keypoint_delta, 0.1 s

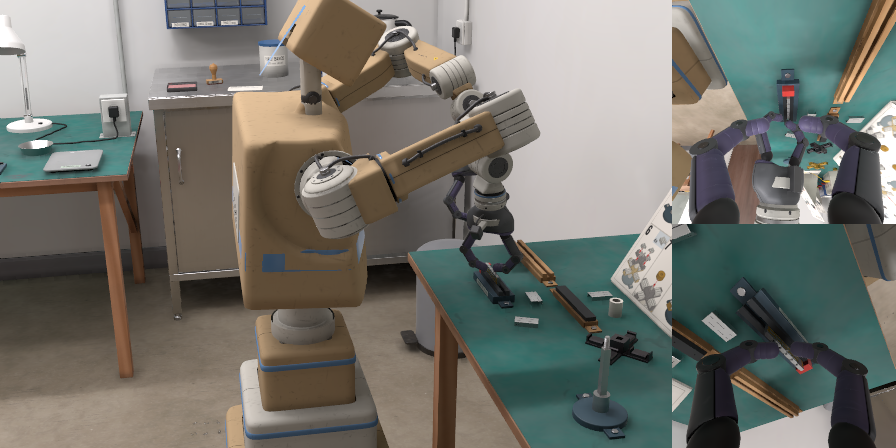R 292 687 1556, 6 99 9, -85 1 52, 11, tips 0 -13 126, 0 15 131. L 278 613 1646, 6 92 -40, 99 1 16, 30, tips 0 24 130, 0 -23 130. Base. Camera 729, -1 35 94, 100 2 0

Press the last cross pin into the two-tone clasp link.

R499509501504501498496500503t500498505i500501500 L500500500496500499505500501t500500500i500500500 B500500500
